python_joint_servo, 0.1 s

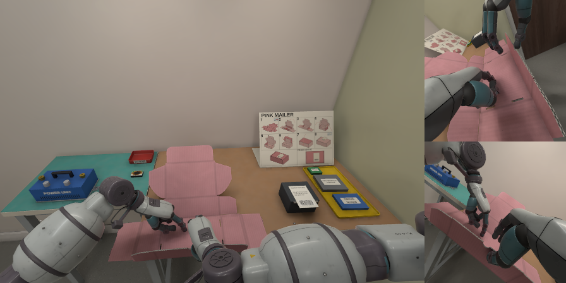R joints 89 28 -107 128 -1 -77 92, 529 117 84, 32 15 -94, 85 39 35, 37, tips 23 29 154, 30 86 154, 6 86 154. L joints 32 43 -15 109 68 -76 -38, 590 268 17, -2 3 -100, -47 88 3, 0, tips 45 -96 117, 40 -136 150, 8 -50 80. Torso joints 497. Base. Head 9 32. Camera 191 14 686, 84 14 -53, 16 -99 0
right.servo_j([1.556, 0.494, -1.869, 2.238, -0.010, -1.347, 1.611])
right.gripper.move(0.037)
right.move_thumb(0.023, 0.029, 0.154)
right.move_index(0.030, 0.086, 0.154)
right.move_middle(0.006, 0.086, 0.154)
left.servo_j([0.551, 0.755, -0.268, 1.901, 1.178, -1.319, -0.658])
left.gripper.move(0.000)
left.move_thumb(0.045, -0.096, 0.117)
left.move_index(0.040, -0.136, 0.150)
left.move_middle(0.008, -0.050, 0.080)
torso.move(0.497)
base.move(0.000, 0.000, 0.000)
head.move(0.163, 0.563)

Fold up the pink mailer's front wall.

right.servo_j([1.563, 0.502, -1.883, 2.282, -0.036, -1.370, 1.610])
right.gripper.move(0.036)
right.move_thumb(0.022, 0.030, 0.153)
left.servo_j([0.570, 0.752, -0.302, 1.896, 1.132, -1.342, -0.636])
left.move_thumb(0.044, -0.096, 0.117)
left.move_index(0.040, -0.133, 0.151)
